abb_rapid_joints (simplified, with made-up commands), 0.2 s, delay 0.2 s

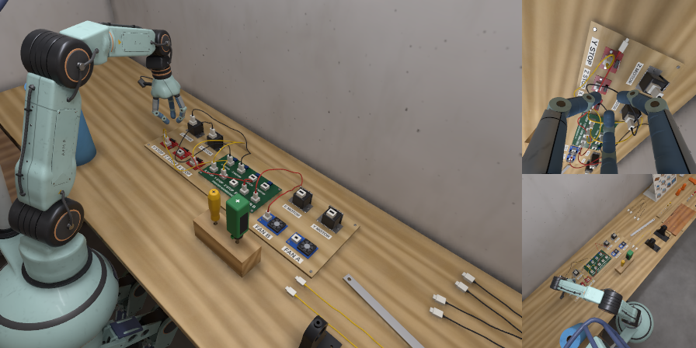R joints -23 10 91 -12 71 35, 435 142 993, 1 -12 -99, 99 -15 2, 27, tips 0 -21 146, 19 11 147, -18 11 147. Torso joints 153. Base. Camera -101 -732 1679, 55 48 -69, 68 -73 4
MoveAbsJ [-22.6,10.0,91.4,-11.5,70.8,34.8], v10, fine, tool0;
g_MoveTo 26.9;
Set_thumb [0.0,-21.3,146.4];
Set_index [19.0,10.7,146.7];
Set_middle [-18.4,10.7,146.6];
Set_torso [152.9];
Set_base [0.0,0.0,0.0];

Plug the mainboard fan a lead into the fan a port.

MoveAbsJ [-29.1,19.2,87.5,-12.4,68.9,45.1], v300, fine, tool0;
g_MoveTo 27.3;
Set_thumb [0.0,-21.7,146.9];
Set_index [19.0,10.5,146.7];
Set_middle [-18.0,10.6,146.2];
Set_base [0.0,-0.1,0.0];
